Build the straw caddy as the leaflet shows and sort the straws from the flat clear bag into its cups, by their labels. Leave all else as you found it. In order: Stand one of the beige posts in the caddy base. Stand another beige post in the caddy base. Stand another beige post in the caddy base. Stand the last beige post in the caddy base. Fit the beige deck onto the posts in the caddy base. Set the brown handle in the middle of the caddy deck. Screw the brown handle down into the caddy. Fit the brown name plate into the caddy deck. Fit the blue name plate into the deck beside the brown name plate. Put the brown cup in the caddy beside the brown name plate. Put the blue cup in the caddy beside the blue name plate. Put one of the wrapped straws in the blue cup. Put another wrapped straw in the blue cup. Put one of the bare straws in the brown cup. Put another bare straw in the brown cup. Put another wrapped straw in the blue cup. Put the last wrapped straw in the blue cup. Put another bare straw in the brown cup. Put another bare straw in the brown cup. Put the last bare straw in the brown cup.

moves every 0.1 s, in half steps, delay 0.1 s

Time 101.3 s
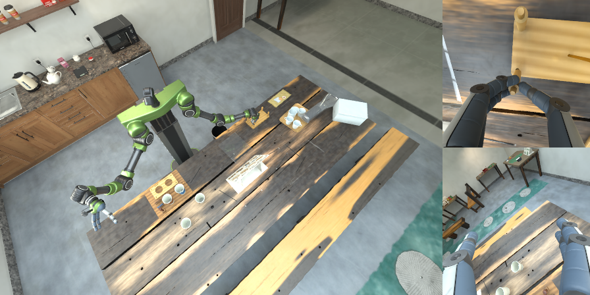C562 R315774277537551422409537481126t500425646i512574647m488574647e291828355 L564936556495600494578508562003t500511643i512496644m488487647e469877527

L500512503
L498514501
L500514503
L498514501
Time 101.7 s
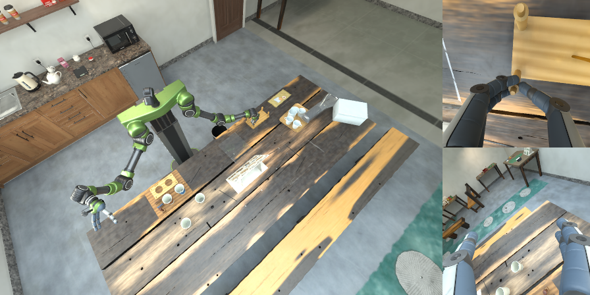C562 R315774277537551422409537481126t500425646i512574647m488574647e291828355 L564938556494600493578509562003t500511643i512496644m488487647e470876528

L498514501
L498514501
L500514500i500500501m500527484
L498516501
